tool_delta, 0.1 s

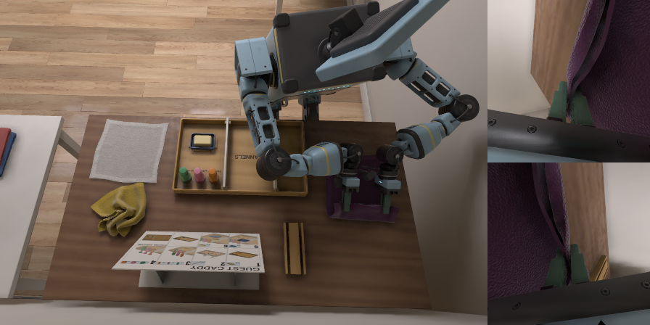R 393 1116 296, -1 53 -85, 0 -85 -53, 8. L 540 1116 287, 0 53 -84, 2 84 53, 8. Base. Camera 1157, 1 92 39, 100 -1 0

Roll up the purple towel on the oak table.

R500497500504499500497 L500504499497500501497 B500500500
